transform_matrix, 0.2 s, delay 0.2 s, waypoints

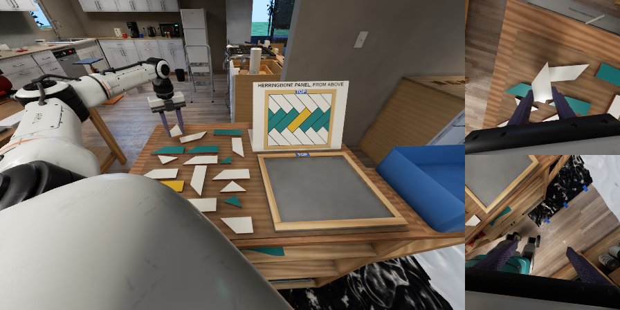R 299 -222 308, 0 0 -100, 0 -100 0, 128. L 361 666 94, 0 1 -100, 96 -27 -1, 47. Base. Head 46 42. Camera 128 60 493, 52 53 -67, 72 -70 0
right matrix: 1.000 0.000 0.000 0.299 0.000 -1.000 0.000 -0.222 0.000 0.000 -1.000 0.308; gripper: 0.128
left matrix: 0.272 0.962 -0.003 0.361 0.962 -0.272 0.011 0.666 0.010 -0.006 -1.000 0.094; gripper: 0.047
base: 0.000 0.000 0.000
head: 0.800 0.733

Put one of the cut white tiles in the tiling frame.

right matrix: 1.000 0.000 0.001 0.299 0.000 -1.000 0.001 -0.222 0.001 -0.001 -1.000 0.308
left matrix: 0.230 0.973 -0.003 0.407 0.973 -0.230 -0.001 0.560 -0.002 -0.003 -1.000 0.097; gripper: 0.037
head: 0.794 0.733
